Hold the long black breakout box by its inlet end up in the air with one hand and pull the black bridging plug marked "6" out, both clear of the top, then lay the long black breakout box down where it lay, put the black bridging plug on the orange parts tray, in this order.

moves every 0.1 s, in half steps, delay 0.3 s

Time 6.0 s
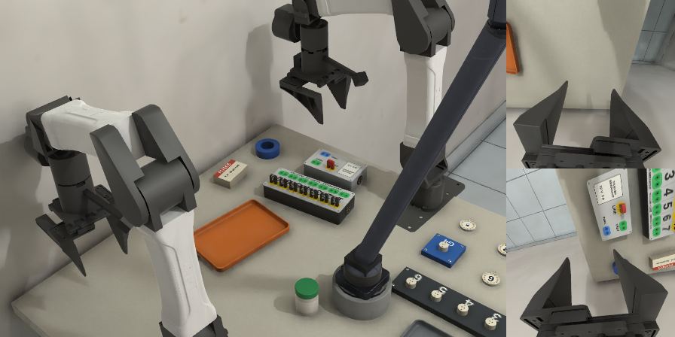C536 R532684547501600498431499428075 L429685440501600500431500428075

hold
R501500496502500501500
R501498488502498504500
R501498474506498509500
R499496458510496514500
R496494437516494520500
R494494422519492525500
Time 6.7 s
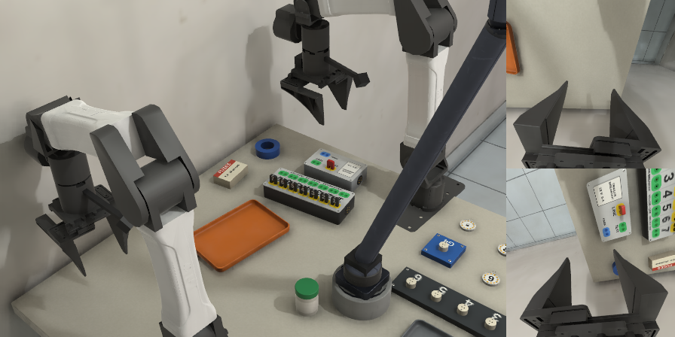C536 R532684545499600500431499427075 L429685440501600500431500428075

R494496407522492529500
R497496404523492530500
R498496402523492530500
R498494402523492530500
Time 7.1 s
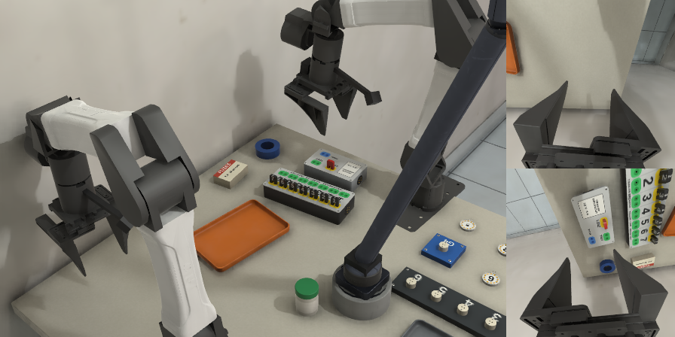C536 R531683530482598511436497424075 L429685440501600500431500428075

R498496405523492530500
R500502406523492530500
R501514419521494526500
R501528441516496520500
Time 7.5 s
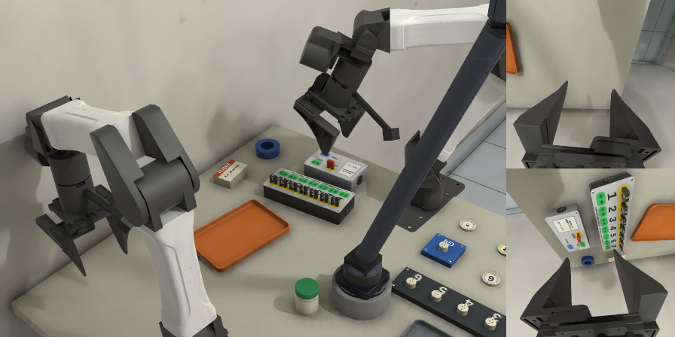C536 R530681510461589523442496419075 L429685440501600500431500428075

R501534462511498512500
R499532483
R497522493
hold
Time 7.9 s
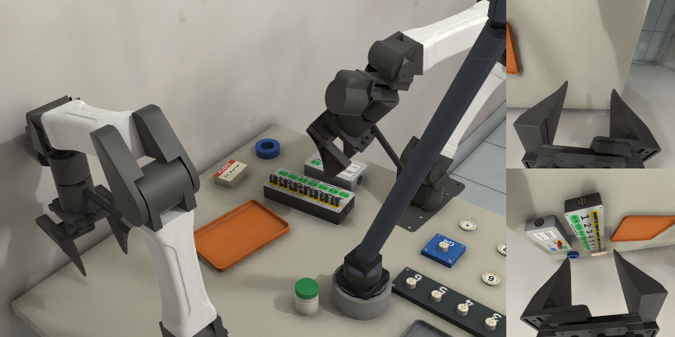C536 R530685497448580531445496416075 L429685440501600500431500428075

R500504500502500501500
hold
hold
R498506503500500500500
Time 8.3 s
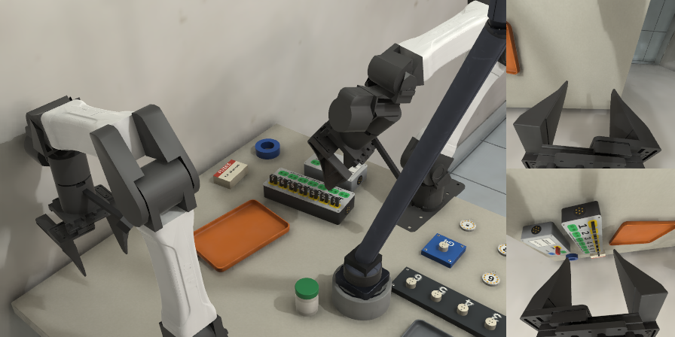C536 R530688496447579531445497416075 L429685440501600500431500428075

R496512507
R493522507498500499500
R492532509
R491538511497500498500
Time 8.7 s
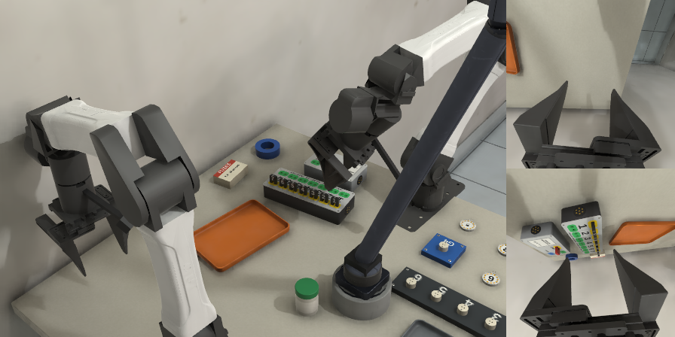C536 R530689497447579532446497416075 L429685440501600500431500428075

R489540512497500498500
R491534511497500498500
R493526507
R495516504499500497500
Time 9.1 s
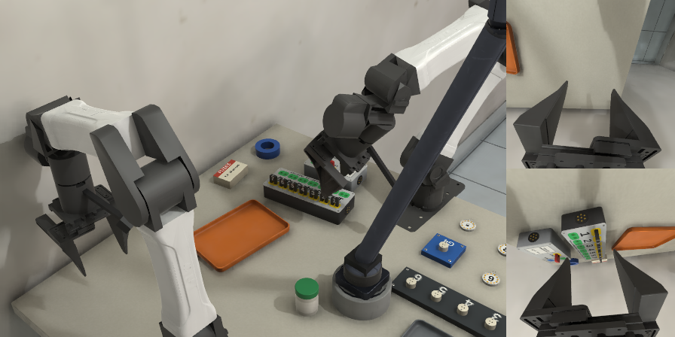C536 R528696499449580531445496417075 L429685440501600500431500428075

hold
R500506500
hold
hold
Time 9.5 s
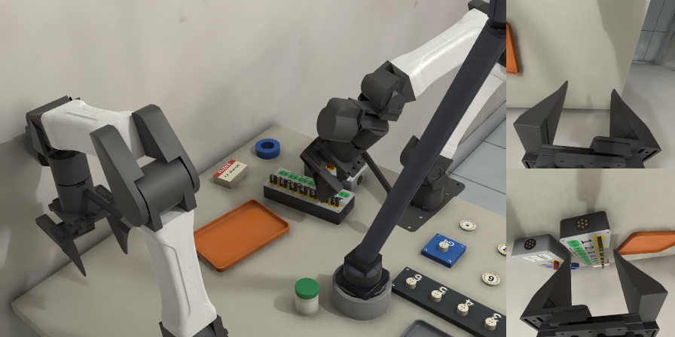C536 R527699500450581530445497417075 L429685440501600500431500428075

R500508500
R500514500497500501500
R501524498
R500532500498500499500
R500536500498500499500
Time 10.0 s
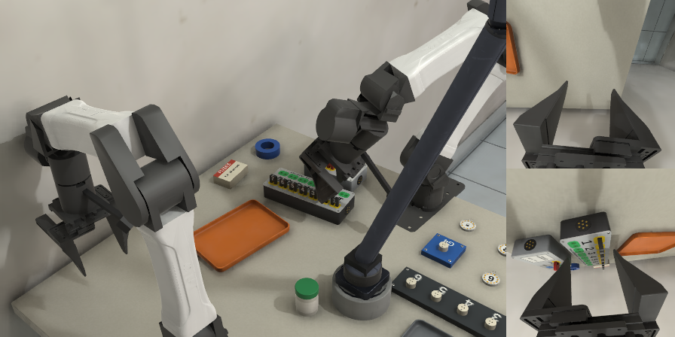C536 R527700500450581530445497417075 L429685440501600500431500428075

R501536498
R501534498
R501530498
R499522497
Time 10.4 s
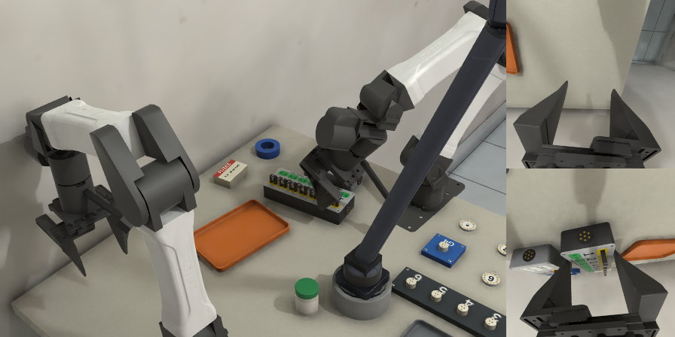C536 R527705500450581530444496417075 L429685440501600500431500428075

hold
hold
hold
R501504498498500499460 L503498502503504499460
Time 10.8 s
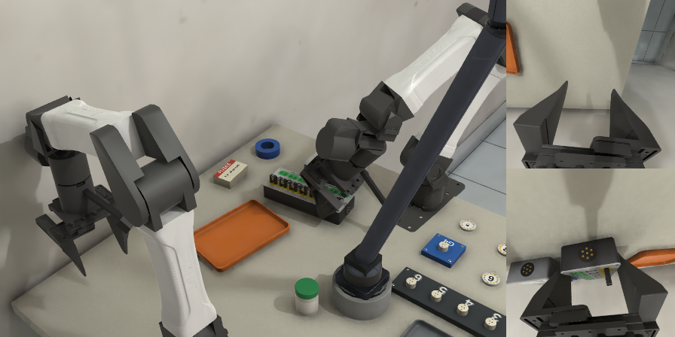C536 R527710500450581530444496417075 L429685440501600500431500428075

R501504498498500499460 L510496507503510499500
R501502498500498500460 L519492511507518500500
R501502498500498500490 L527488518513526499500
R500502500500500500490 L535484523516534498500
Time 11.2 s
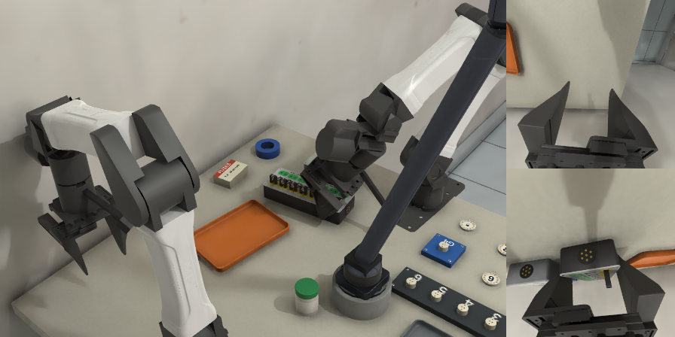C536 R527710500450581530444496417069 L430684441501600501429501430047

R500504500500500500490 L537484527516538498500
L539486528517540497500
R500502500 L536484529517538497500
R500494500 L538484530518538498500
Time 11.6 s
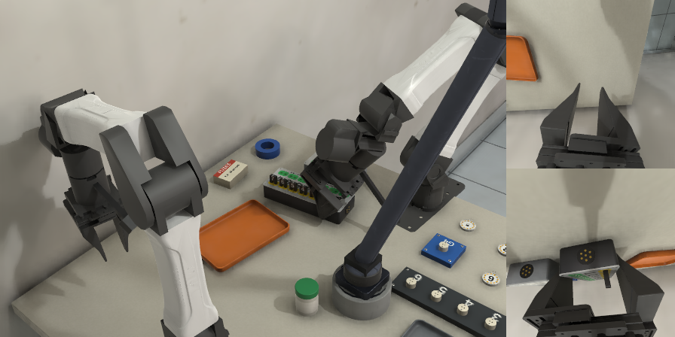C536 R527710500450581530445496417070 L436682445503600509416508446035

R499482502499500502500 L539482531518540498500
R494458501 L539482531518540498500
R486434500500500507500 L539482531518540498500
R474410502501500513500 L538480530520540499500
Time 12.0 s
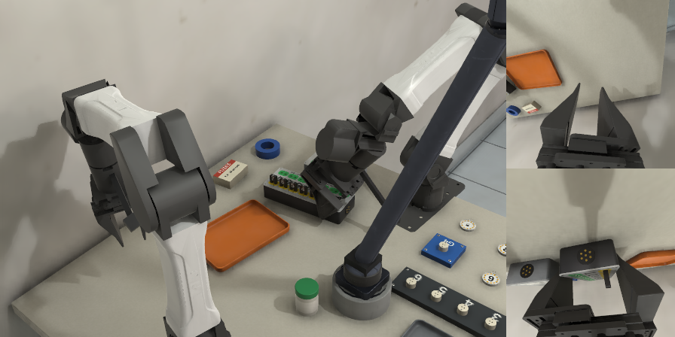C536 R528710500451582530445497417070 L443679450509598518405514471035

R470398502501496517500 L538478533520540499500
R471404500502484516500 L538478533520538499500
R472420498501474513500 L538478533520538499500
R472444498502468511500 L539480528518540498500
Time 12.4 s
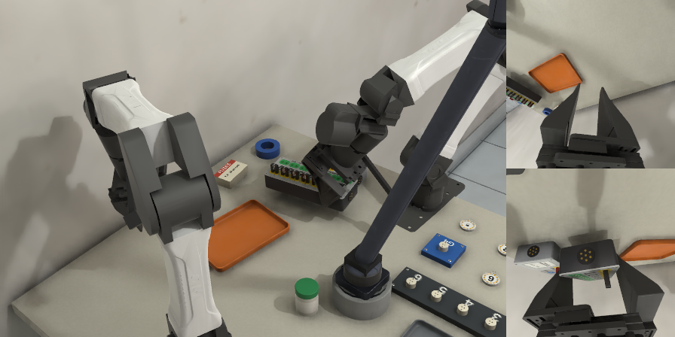C536 R528697500450582528447497416070 L451676456517595526402518499035

R471458500502464511500 L539480528518540498500
R472468498501462510500 L539480528518540498500
R469468496499462512500 L541480529518540498500
R464466496500462514500 L541480529518540498500
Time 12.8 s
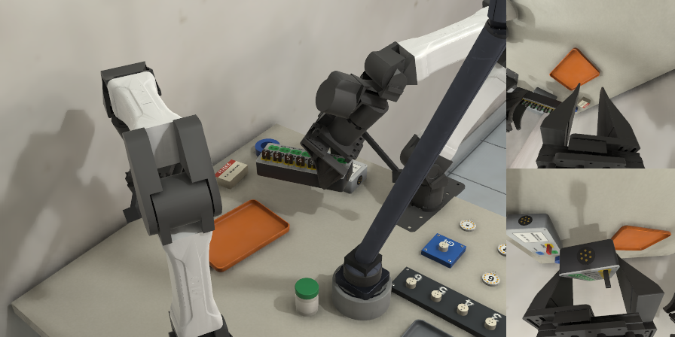C536 R526689500445582517466497406070 L459673461526592531405518526035

R464466496499464516500 L540480527518540498500
R464464496499464516500 L540482527517538497500
R464464496500462514500 L541484525516538498500
R462462496500462514500 L542484528516540498500
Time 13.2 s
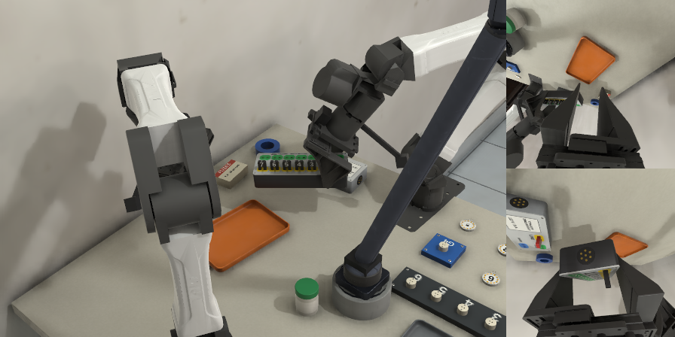C536 R525688499444583500495497400070 L467669467537587534418514555035

R463464497500462514500 L544484527517540497500
R466466497500464514500 L546484528517540497500
R469468496498466513500 L549484528515540496500
R472470496498474513500 L554486534514540497500
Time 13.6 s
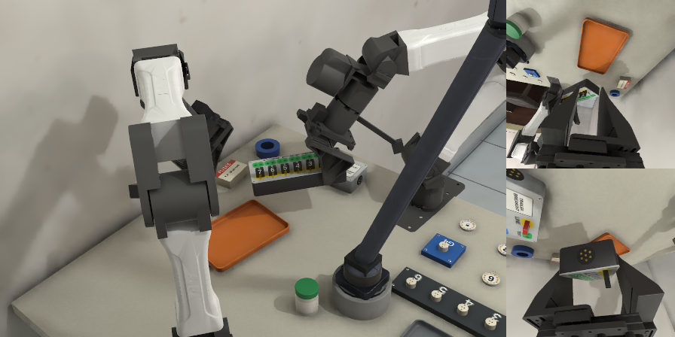C536 R522685499445583487518497402070 L474666472546583533433508573035

R473474497498484513500 L562488537514538497500
R476476496499492512500 L568494535512530496500
L566498532509522497500
R477478499498498513500 L554502524506514499500
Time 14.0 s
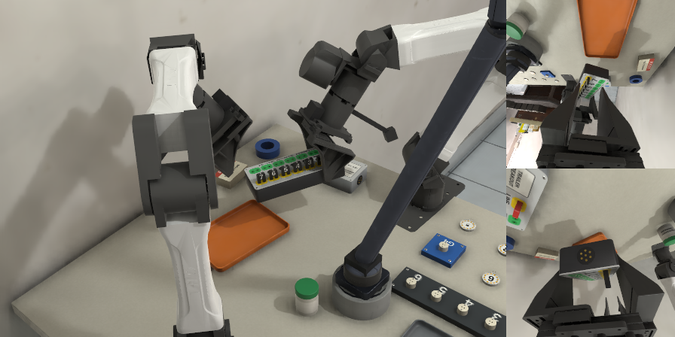C536 R521684498448583478535496406070 L485663479555579528454501589035

R478478500 L537502517
L518502509
hold
hold
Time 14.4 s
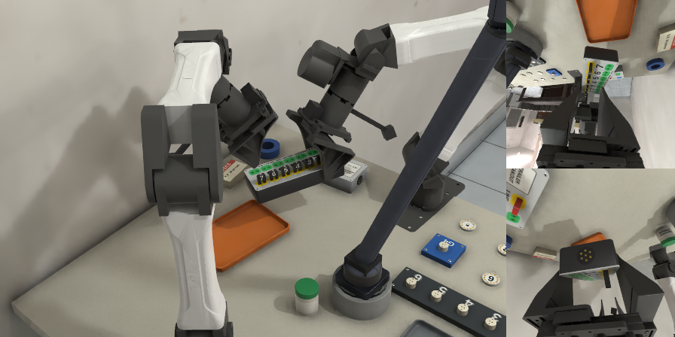C536 R521684498449583477536496407070 L495663483559577525464498593035

L508504506499498497500
L516510508499496494500
L524522511496494492500
L528534512494492491500
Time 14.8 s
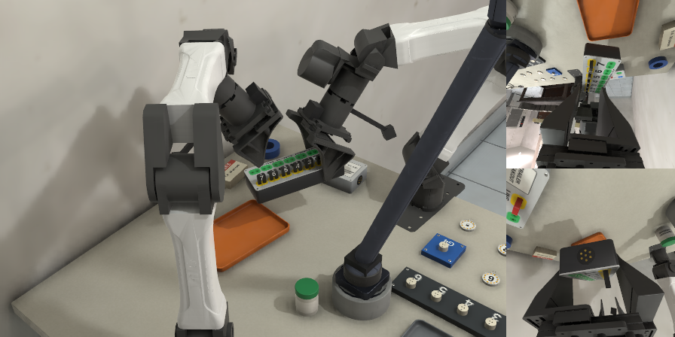C536 R521684498449583477536496407070 L496663484559577525463498593035

L529536510496494492500
L523536508497496493500
L516532506
L511528502
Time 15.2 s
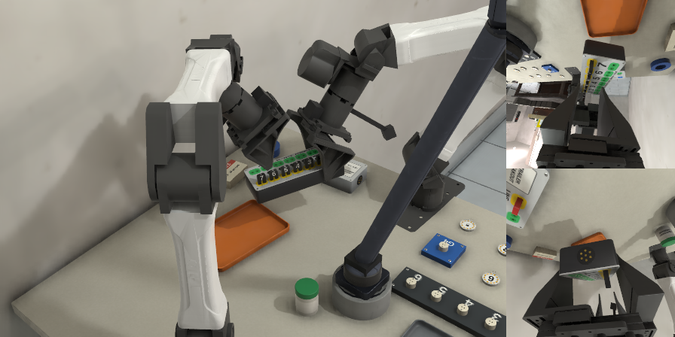C536 R521684498449583477536496407070 L501668486562574526459502591035

L507520500
hold
hold
hold
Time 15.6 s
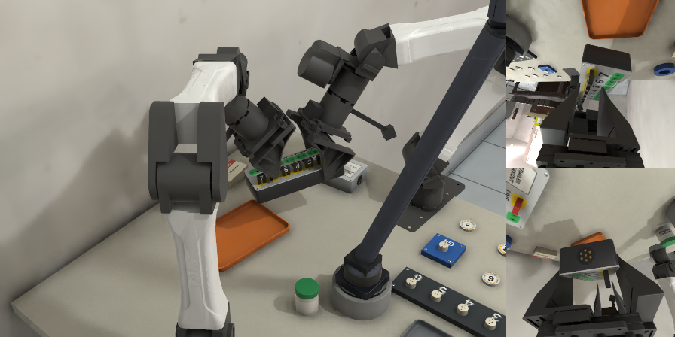C536 R521684498449583477536496407070 L503673486563573527459503591035

L503502499498500499465
hold
hold
hold
hold
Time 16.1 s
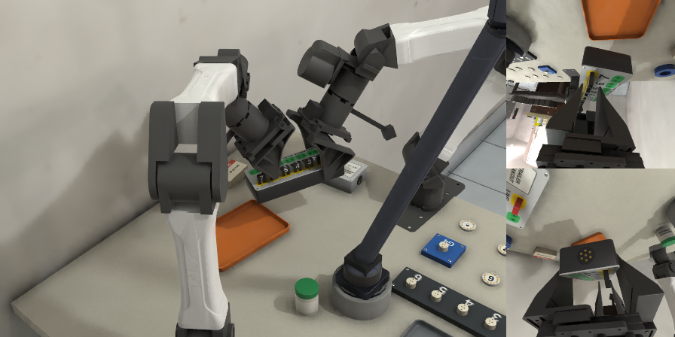C536 R521684499449583478535497406070 L503673486563573526458504591006

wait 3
R492486497498498506500 L503490507504500498500
R503492499501500498500 L504480508507502497500
R513498502503500492500 L508470510511502495500
R523506506503500488500 L507462512512502493500
R530514506504500483500 L511458512513502494500
R537518505504500479500 L511450512514502493500
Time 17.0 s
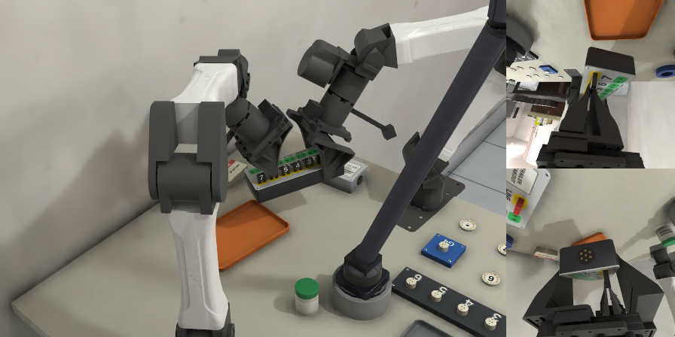C536 R521683499449583478535497406070 L503672486563573526459503591005

R541522508504502476500 L507442514516502494500
R546528507 L510436514
R549530506503500473500 L506428513518502495500
R548532508 L508422513519502496500
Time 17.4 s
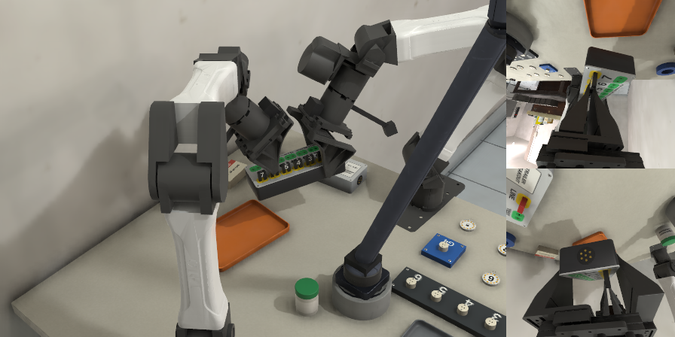C536 R522682499450584479535498406070 L503671486564573527459503591005

R545528508 L504424512520502499500
L499444502512500501500
L497464493506500502500
hold
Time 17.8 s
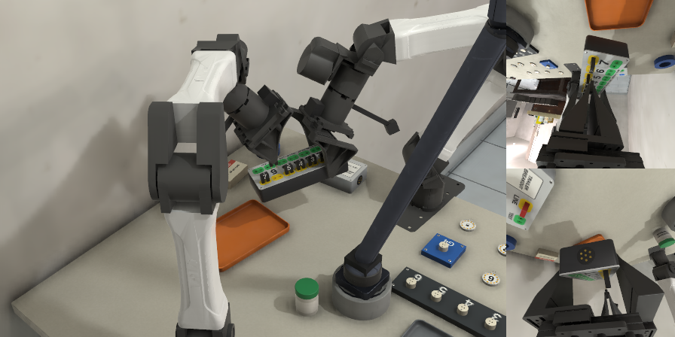C536 R526684499458588479535494406070 L503662488563571530459498591005

hold
hold
R494500506504506505500 L499488494504496501500
R492500504504512508500 L496490495502492501500
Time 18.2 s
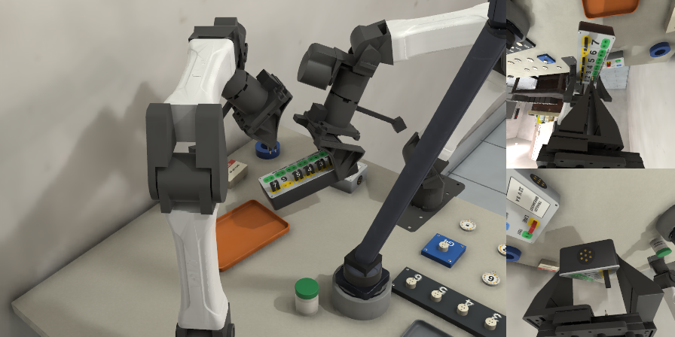C536 R528685500461590480534493406070 L503658488563571531459496591005

R486496503502522511500 L490500493497484501500
R479492498501530517500 L483512493496476499500
R475492498501536520500 L478518490496470499500
R475492498501540520500 L471520490493464500500
R475492498501542520500 L468520491493462500500
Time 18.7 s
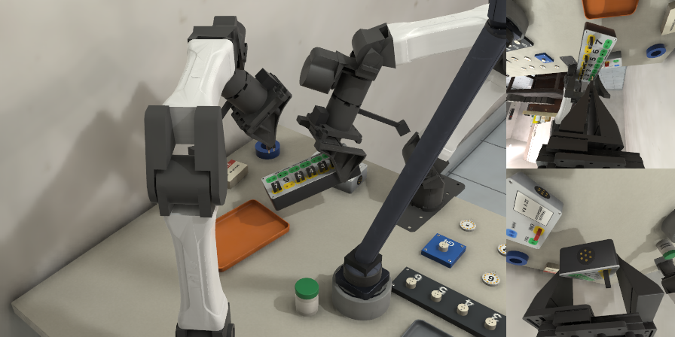C536 R530687500460591486524495403070 L501658487560572535452497588005

R477492499501540520500 L469520489493462500500
R477492499500540522500 L469520489493462500500
R474490499500542522500 L469520489491462499500
R474490499502542523500 L466522490493462500500
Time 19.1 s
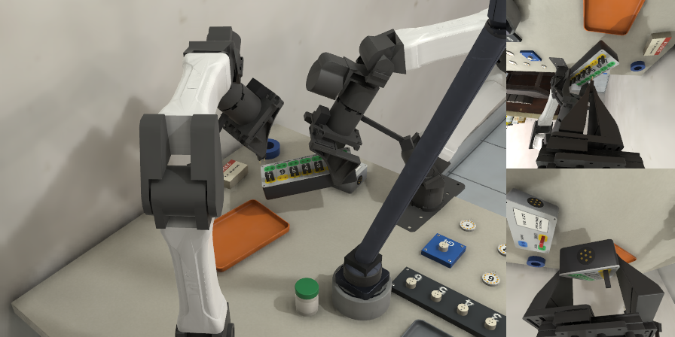C536 R529688500453588499497498400070 L496662485551574545433501574005

R474490499502542523500 L466528490493462500500
R476494501501542520500 L466544490493462500500
R476502501501542520500 L468562491494464498500
R477522499501536520500 L475576491496472499500
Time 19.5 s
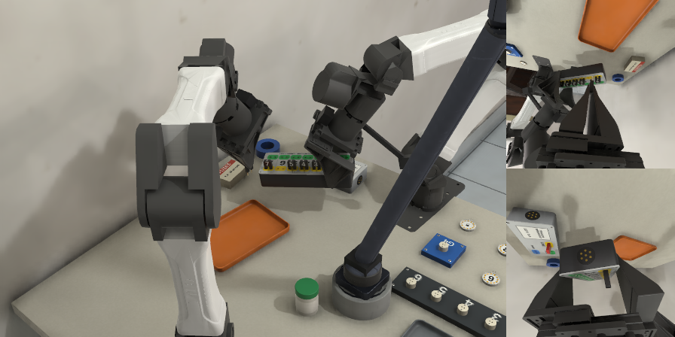C536 R528690500449585514471498404070 L490667483539577551416505555005

R478544500501528517500 L483578493497480501500
R478554500 L491574496498488499500
R480554501502508511500 L494566498
R483544501 L496552499
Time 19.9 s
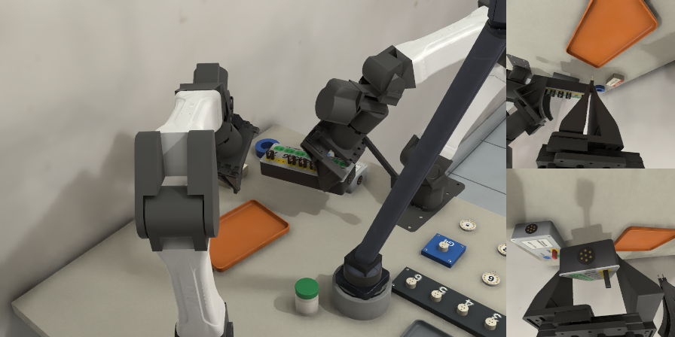C536 R527695500449582527448496415070 L485680481528579554407508536005

R487534501502502508500 L498536499
R487520501500502507500 L498520499
R488514499501502506500
R488510499501500506500
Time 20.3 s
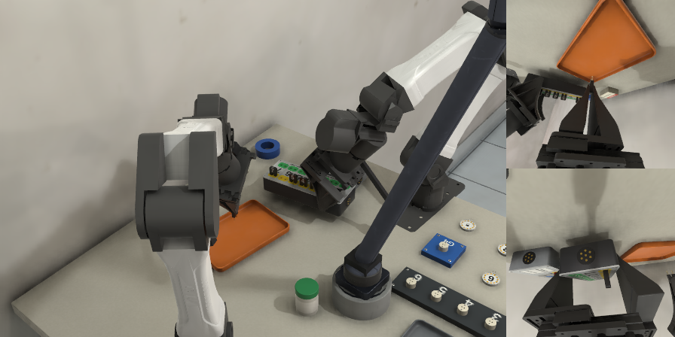C536 R528707500450581530445497417070 L484691480526579555406509532005

R493512503502500501500
R499512502
hold
R501512503500502500500
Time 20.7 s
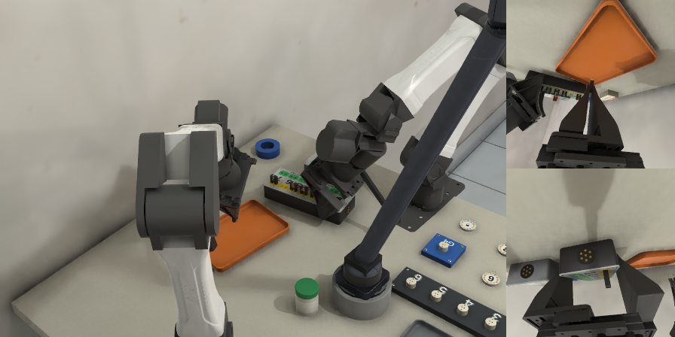C536 R527710500450581530445496417070 L484692480526579556406508532005

hold
R501512503500502500510
hold
hold
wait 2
